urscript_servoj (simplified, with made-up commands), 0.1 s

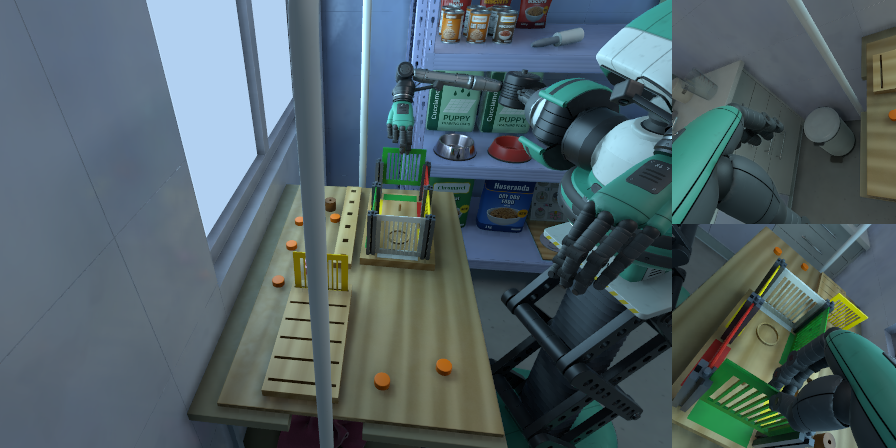R joints 107 115 -96 90 125 -95 -87, 256 -552 210, 0 5 -100, 41 91 4, 0, tips 15 42 124, 24 54 125, 7 54 125, -10 43 56, -22 42 51. L joints 114 65 -61 134 91 -110 75, 348 199 418, 0 0 -100, -98 -18 0, 96, tips 15 12 123, 21 -106 124, 4 -106 125, -13 -107 122, -28 -104 102. Torso joints 276. Base. Camera 757 485 754, -21 -78 -59, -96 27 -1
right: servoj([1.8651, 2.0084, -1.6672, 1.5736, 2.1778, -1.6563, -1.5113])
right: rq_move(255)
right: set_thumb([0.015, 0.042, 0.124])
right: set_index([0.024, 0.054, 0.125])
right: set_middle([0.007, 0.054, 0.125])
right: set_ring([-0.010, 0.043, 0.056])
right: set_little([-0.022, 0.042, 0.051])
left: servoj([1.9953, 1.1400, -1.0721, 2.3327, 1.5828, -1.9181, 1.3030])
left: rq_move(0)
left: set_thumb([0.015, 0.012, 0.123])
left: set_index([0.021, -0.106, 0.124])
left: set_middle([0.004, -0.106, 0.125])
left: set_ring([-0.013, -0.107, 0.122])
left: set_little([-0.028, -0.104, 0.102])
set_torso([0.276])
set_base([0.000, 0.000, 0.0000])

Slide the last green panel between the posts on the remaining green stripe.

right: servoj([1.8496, 2.0113, -1.7356, 1.5710, 2.1807, -1.5903, -1.5661])
right: set_thumb([0.025, 0.095, 0.081])
right: set_index([0.016, 0.024, 0.107])
right: set_middle([0.003, 0.026, 0.105])
right: set_ring([-0.010, 0.044, 0.055])
set_base([0.000, 0.000, 0.0002])
